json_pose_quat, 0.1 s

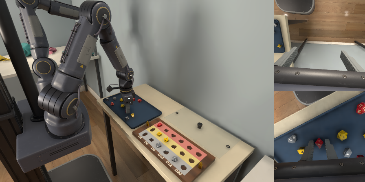R 387 -103 804, 0 0 -100, 30 95 0, 28. L 371 330 1038, 0 0 -100, 0 100 0, 110. Base. Camera 32 -793 1363, 46 74 -49, 84 -53 -2
{"right": {"position": [0.387, -0.103, 0.804], "rotation": [0.000, -0.152, -0.988, 0.002], "gripper": 0.028}, "left": {"position": [0.371, 0.330, 1.038], "rotation": [0.001, 0.000, -1.000, 0.000], "gripper": 0.110}, "base": [0.000, 0.000, 0.000]}

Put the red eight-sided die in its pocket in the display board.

{"right": {"position": [0.388, -0.104, 0.804], "rotation": [0.000, -0.152, -0.988, 0.001], "gripper": 0.000}}
